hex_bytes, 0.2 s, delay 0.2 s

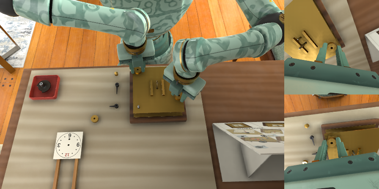R -32 605 396, 1 100 0, 99 -1 15, 26. L 104 595 287, 0 100 -1, 74 -1 -67, 26. Base. Camera 706, -2 90 44, 100 3 0

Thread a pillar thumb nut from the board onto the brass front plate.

800800800800800800FFF8017F8846800800800FFF800800800
